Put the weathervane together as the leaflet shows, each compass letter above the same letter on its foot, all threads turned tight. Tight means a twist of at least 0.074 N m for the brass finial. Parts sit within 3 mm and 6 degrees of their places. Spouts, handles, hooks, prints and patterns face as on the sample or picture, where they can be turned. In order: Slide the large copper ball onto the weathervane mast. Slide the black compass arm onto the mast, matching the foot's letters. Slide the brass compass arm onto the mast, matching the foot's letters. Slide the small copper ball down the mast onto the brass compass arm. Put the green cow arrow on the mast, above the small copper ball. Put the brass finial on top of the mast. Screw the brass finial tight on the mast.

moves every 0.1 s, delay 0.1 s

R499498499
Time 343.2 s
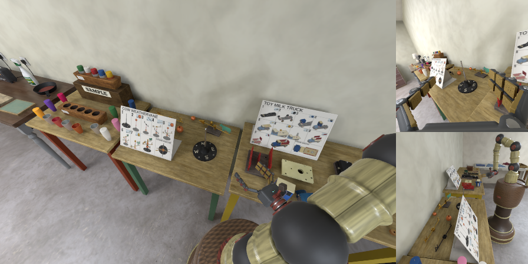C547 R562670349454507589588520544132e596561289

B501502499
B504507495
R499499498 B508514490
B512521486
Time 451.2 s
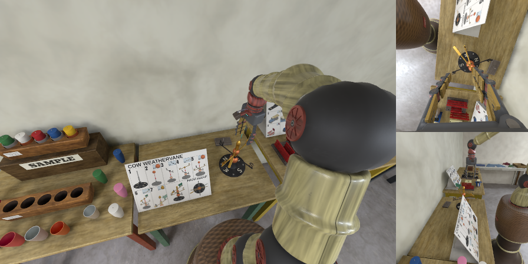C547 R561646379500600500459500591060e545533285

hold
R500498499
hold
hold
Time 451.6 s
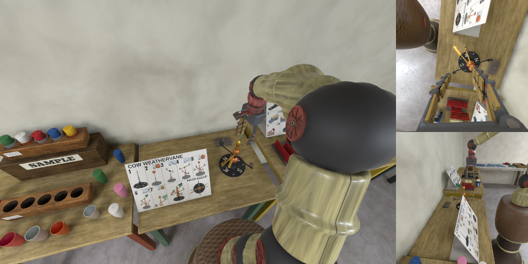C547 R561646379500600500459500591060e545533285

hold
hold
hold
hold
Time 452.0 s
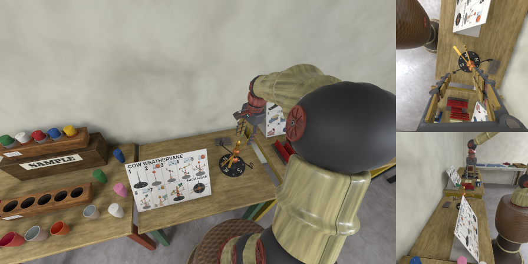C547 R561646379500600500459500591060e545533285

done
